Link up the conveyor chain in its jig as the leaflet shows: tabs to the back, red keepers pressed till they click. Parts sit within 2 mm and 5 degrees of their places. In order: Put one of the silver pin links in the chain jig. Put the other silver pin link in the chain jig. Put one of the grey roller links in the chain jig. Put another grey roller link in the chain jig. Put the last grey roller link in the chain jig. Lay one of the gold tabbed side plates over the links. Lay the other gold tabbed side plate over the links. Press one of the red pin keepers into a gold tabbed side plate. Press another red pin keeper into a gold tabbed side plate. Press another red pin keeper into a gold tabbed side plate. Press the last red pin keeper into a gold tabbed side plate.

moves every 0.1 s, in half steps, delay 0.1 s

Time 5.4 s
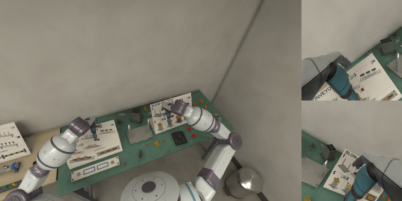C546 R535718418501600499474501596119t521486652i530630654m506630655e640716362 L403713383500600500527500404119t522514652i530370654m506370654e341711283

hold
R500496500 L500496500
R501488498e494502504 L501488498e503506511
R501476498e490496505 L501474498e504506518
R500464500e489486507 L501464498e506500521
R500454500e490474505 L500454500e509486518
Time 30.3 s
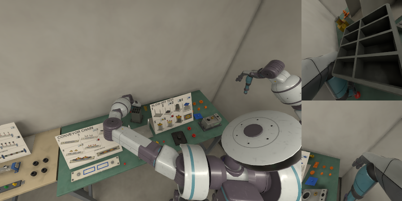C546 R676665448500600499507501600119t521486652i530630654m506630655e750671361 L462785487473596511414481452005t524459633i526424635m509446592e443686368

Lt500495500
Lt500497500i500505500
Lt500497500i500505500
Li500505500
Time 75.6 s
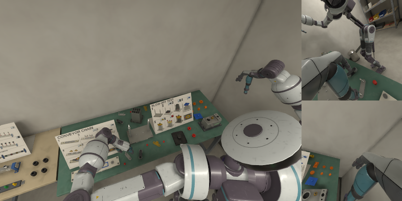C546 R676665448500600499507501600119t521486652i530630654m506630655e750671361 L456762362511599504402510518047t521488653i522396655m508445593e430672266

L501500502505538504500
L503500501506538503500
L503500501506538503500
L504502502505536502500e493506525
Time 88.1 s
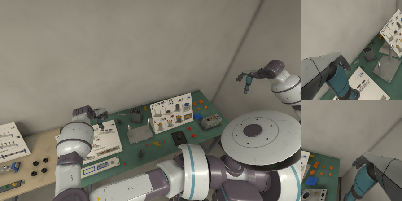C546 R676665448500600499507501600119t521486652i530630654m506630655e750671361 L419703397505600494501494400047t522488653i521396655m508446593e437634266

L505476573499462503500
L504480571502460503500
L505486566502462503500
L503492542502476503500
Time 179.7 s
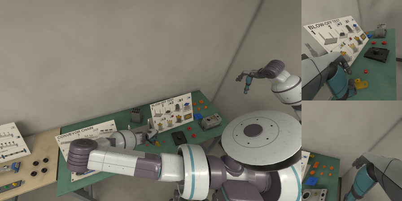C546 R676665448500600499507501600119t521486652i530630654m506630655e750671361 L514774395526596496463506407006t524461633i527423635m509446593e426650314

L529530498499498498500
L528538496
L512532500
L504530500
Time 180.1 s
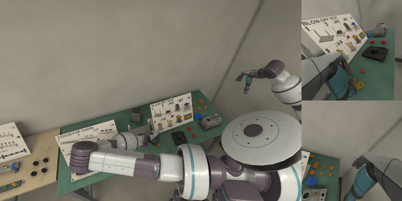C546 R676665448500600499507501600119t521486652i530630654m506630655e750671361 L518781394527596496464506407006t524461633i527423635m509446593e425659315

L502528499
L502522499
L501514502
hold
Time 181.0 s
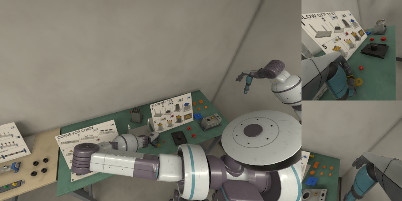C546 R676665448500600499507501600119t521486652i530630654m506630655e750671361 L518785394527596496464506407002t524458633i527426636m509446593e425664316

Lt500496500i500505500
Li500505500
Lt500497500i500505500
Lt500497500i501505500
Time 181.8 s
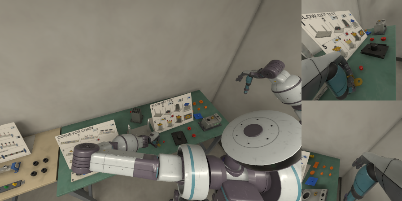C546 R676665448500600499507501600119t521486652i530630654m506630655e750671361 L518785394527596496464506407000t524453633i528434636m509446593e425664316

Lt501493496
Lt501492496i501507496m500500496
L500498500t501492497m500500496
L496488497m500500496
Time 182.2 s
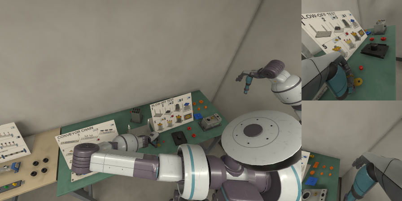C546 R676665448500600499507501600119t521486652i530630654m506630655e750671361 L518785394527596496464506407000t524453633i528434635m509446587e425664316

L491474496m500500496
L474456491m500500496
L458446487498498501500
L436440476497494502500m500500496
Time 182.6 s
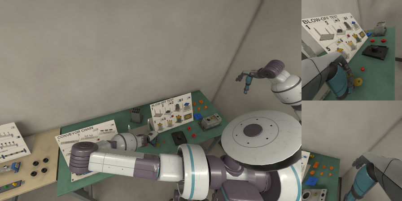C546 R676665448500600499507501600119t521486652i530630654m506630655e750671361 L515779393527596496464506407000t524452633i528434635m509446583e425658314

L421442469497492502500
L406450464498490504500
L402456461496490505500m500498499
L399464460495488503500
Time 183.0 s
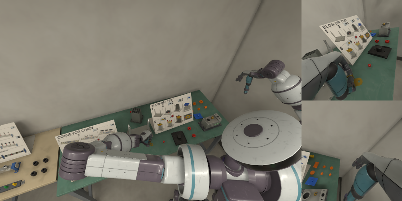C546 R676665448500600499507501600119t521486652i530630654m506630655e750671361 L496767386525597496471503404000t524452633i528434635m509446579e431633300

L398468461495488503500
L398474461496486505500
L397476460496486505500
L399480459496484505500
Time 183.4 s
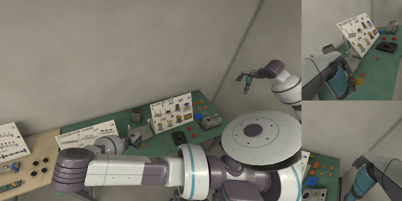C546 R676665448500600499507501600119t521486652i530630654m506630655e750671361 L475761378523597496480500402000t524452633i528434635m509444579e437620289

L394482459496484505500
L396486458496482505500
L394490459496482505500
L394492459496482505500
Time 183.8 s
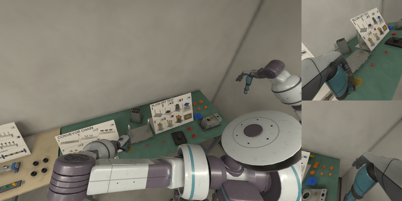C546 R676665448500600499507501600119t521486652i530630654m506630655e750671361 L454758369521598496492498400000t524452633i528434635m509444579e443613281

L394494459497480504500e515492469
L396498458498480505500
L396502458500480504500
L395502456500478504500
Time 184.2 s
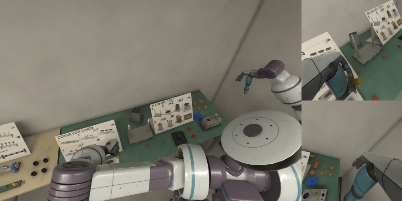C546 R676665448500600499507501600119t521486652i530630654m506630655e750671361 L436757362519598497504497400000t524452633i528434635m509444579e444612276

L395506456501476502500
L395510456503476501500
L395514456503476501500
L397518455504476500500
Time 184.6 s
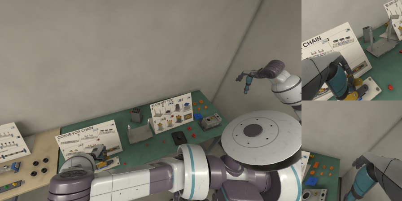C546 R676665448500600499507501600119t521486652i530630654m506630655e750671361 L412759352518598503523499403000t524452633i528434635m509444579e444617270

L397524455506474499500e487548461
L398530454510474497500e484560456
L404534456510474497500
L420538460510476497500
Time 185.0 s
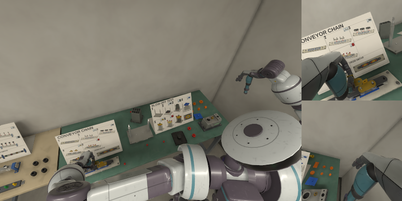C546 R676665448500600499507501600119t521486652i530630654m506630655e750671361 L394763344520597511537503407000t524452633i528434635m509444579e442624264

L440538472510480497500
L465532483506488499500
L484522493502494499500
L497512499
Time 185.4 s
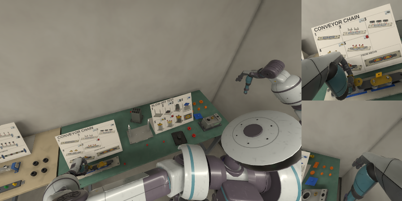C546 R676665448500600499507501600119t521486652i530630654m506630655e750671361 L383771339521596518548506413000t524452633i528434635m509444579e438636260

hold
hold
hold
hold
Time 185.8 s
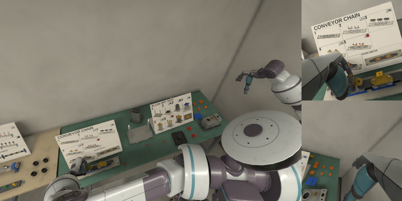C546 R676665448500600499507501600119t521486652i530630654m506630655e750671361 L383771339521596518548506413000t524452633i528434635m509444579e438637260

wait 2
L502500499501498502500
L503502496500498504500
L504504495
L503504496501500502500
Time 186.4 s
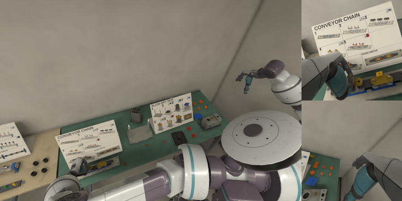C546 R676665448500600499507501600119t521486652i530630654m506630655e750671361 L383771338519596519549507413000t524452633i528434635m509444579e439637258

L500506500
L500508500
L500510500
L500512500
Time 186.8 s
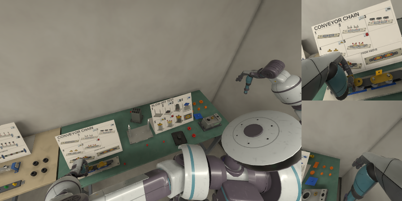C546 R676665448500600499507501600119t521486652i530630654m506630655e750671361 L383773338519596519549508413000t524452633i528434635m509444579e439639257

L500512500
L500512500
L500508500
hold
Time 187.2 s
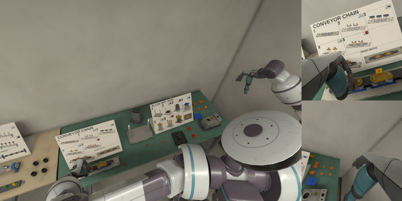C546 R676665448500600499507501600119t521486652i530630654m506630655e750671361 L383775338519596519549508413000t524452633i528434635m509444579e438641258

hold
hold
Lt501496498i501504498
Lt501500500i500501500
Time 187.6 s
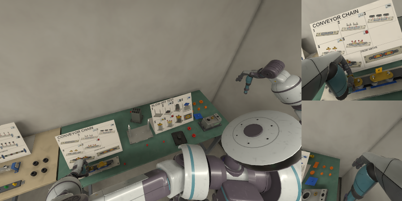C546 R676665448500600499507501600119t521486652i530630654m506630655e750671361 L383775338519596519549508413000t524452633i528434635m509444579e438641258

Lt500501500i500499500
hold
Lt500501500i500499500
Lt500502500i500499500
Lt500506500i499494499m500500501
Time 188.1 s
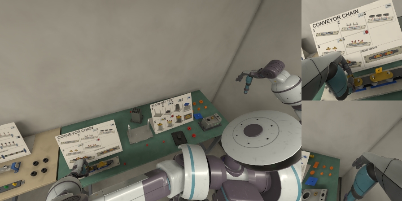C546 R676665448500600499507501600119t521486652i530630654m506630655e750671361 L383775338519596519549508413000t524454633i527432636m509444579e438641258

Lt500507500i499490499m500501506
Lt500505500i499492500m500502509
Lt500501500i499496500m500502509
Lm500500507
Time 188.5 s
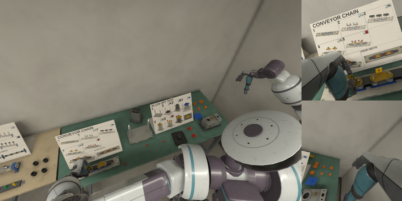C546 R676665448500600499507501600119t521486652i530630654m506630655e750671361 L383775338519596519549508413005t524460633i526424635m509446587e438641258

Li500501500m500499505
L500496500
L500488500
L500480500
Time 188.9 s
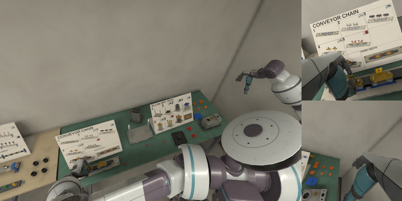C546 R676665448500600499507501600119t521486652i530630654m506630655e750671361 L383775338519596519549508413005t524460633i526424635m509445592e438640258

L500474500m500500501
L501462502501502502500
L502444503502506503500
L505424513501512506500t500504500i499496500
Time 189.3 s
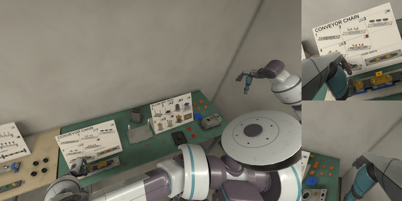C546 R676665448500600499507501600119t521486652i530630654m506630655e750671361 L383767339518597519548509412005t524459633i526424635m509445593e441634257

L513406527503520510500t500506500i499494500e526440501
L521400541504524511500e527440503
L528400553502526512500e526442506
L530406561503526514500e522444515
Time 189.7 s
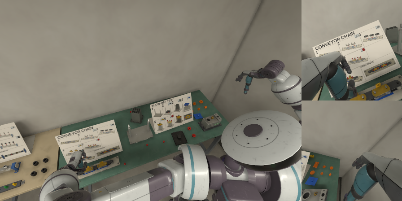C546 R676665448500600499507501600119t521486652i530630654m506630655e750671361 L386750344513597519535513407013t524465633i526419635m509445593e445625257

L529412568503528514500e520450519
L533420575503528514500
L534424580502528515500
L537430585502526515500
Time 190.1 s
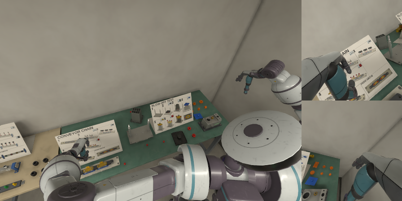C546 R676665448500600499507501600119t521486652i530630654m506630655e750671361 L393731361505598518513517402013t524465633i526418635m509445593e450611263

L537436589500526516500
L539442593500528516500
L538448596500528516500
L540456599500528516500
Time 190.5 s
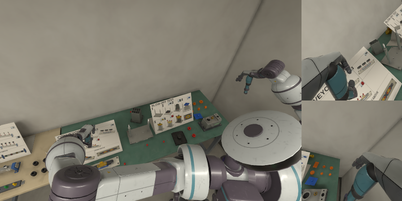C546 R676665448500600499507501600119t521486652i530630654m506630655e750671361 L399720377498599517494517402013t524465633i526418635m509445593e451605270

L539464602499528514500
L541474605497530515500e490492568
L539482606497528515500e487498574
L540492608497528515500
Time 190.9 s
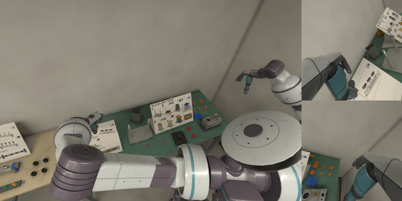C546 R676665448500600499507501600119t521486652i530630654m506630655e750671361 L408713400489598516470512405013t524465633i526418635m509445593e450601287

L539500609498528513500
L532508585499522510500
L516506544
L505500509
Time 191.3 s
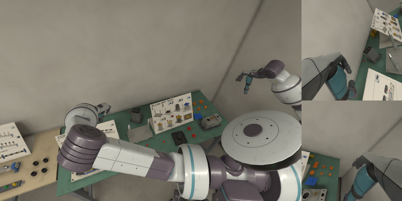C546 R676666449500600499507501600119t521486652i530630654m506630655e750671361 L414713418484598515456507410013t524465633i526418635m509445593e448602302

L500496496
hold
L499500498500500500500
hold
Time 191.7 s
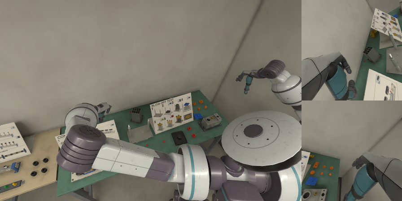C546 R676665448500600499507501600119t521486652i530630654m506630655e750671361 L414713417484597516456508410013t524465633i526418635m509445593e448602301

L509508525499506503500
L524518562497516506500
L535532590495522507500
L537542603495524507500
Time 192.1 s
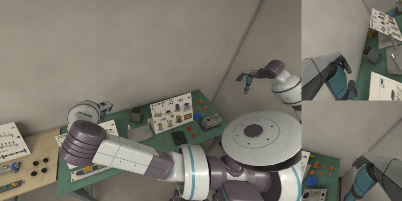C546 R676665448500600499507501600119t521486652i530630654m506630655e750671361 L418716427482597516448504415013t524465633i526418635m509445593e446604311

L538550600497522506500
L539556593497522506500
L539560586498520505500
L539564581499520503500
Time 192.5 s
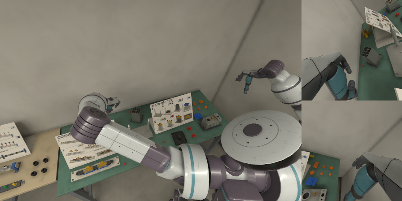C546 R676665448501600499507501600119t521486652i530630654m506630655e750671361 L426727447481597515436499424013t524465633i526418635m509445593e444613331

L538570580498518501500
L539576577498516501500
L540578574500514500500e489578570
L538576568502514499500
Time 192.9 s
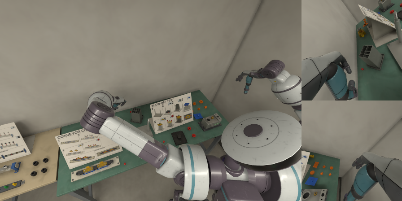C546 R676665448500600499507501600119t521486652i530630654m506630655e750671361 L434742462482597515427497432013t524465633i526418635m509445593e443626348

L536574560502512499500
L536574556502512499500
L539578554501510497500e517560571
L540584555501510497500
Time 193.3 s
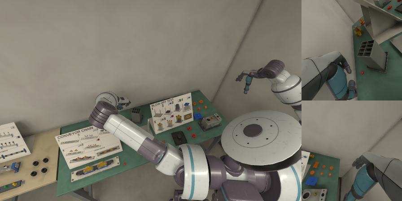C546 R676665448501600499507501600119t521486652i530630654m506630655e750671361 L442758474485598516422497438013t524465633i526418635m509445593e444640362

L542586554501510497500
L535580542502508499500
L526562529
L514540517503502498500
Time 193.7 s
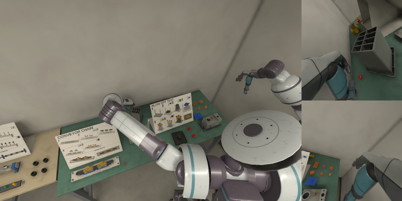C546 R676665449500600499507501600119t521486652i530630654m506630655e750671361 L449774483487598516418498442013t524465633i526418635m509445593e449652375

L507526508
hold
hold
hold
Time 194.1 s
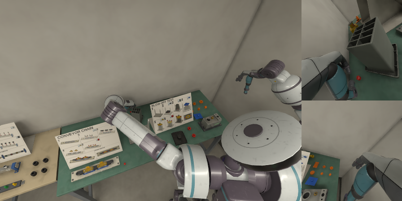C546 R676665448500600499507501600119t521486652i530630654m506630655e750671361 L450777484488598517418499443013t524465633i526418635m509445593e449655376

L500500500
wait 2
L506518494
L512534489500502500500
L509544488
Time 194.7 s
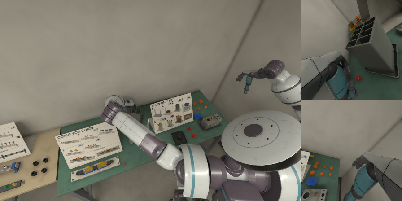C546 R676665448500600499507501600119t521486652i530630654m506630655e750671361 L451780483488598517418499443013t524465633i526418635m509445593e449657376

L502538496
L498528501
L498516501
L498506501
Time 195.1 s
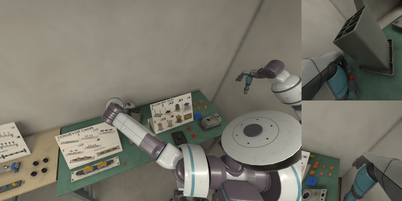C546 R676665448500600499507501600119t521486652i530630654m506630655e750671361 L451786483488598517417499444013t524465633i526418635m509445593e449660377

hold
hold
Lt500498500i500502500
Lt500495500i500505500
hold
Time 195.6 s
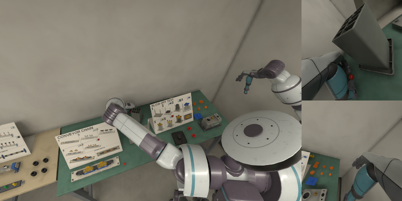C546 R676665448500600499507501600119t521486652i530630654m506630655e750671361 L451786483488598517418500443013t524465633i526419635m509445593e449661377

Li500505500
Li500505500
Lt500499500i501505500
Lt500498500i501505500
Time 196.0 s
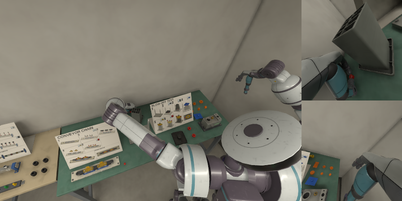C546 R676665448500600499507501600119t521486652i530630654m506630655e750671361 L451786483488598517418500443005t524460633i527426635m509445593e449661377

Lt500501500i500500499
Lt500498499i500501499m500500498
Lt501496498i501503498m500501496
hold
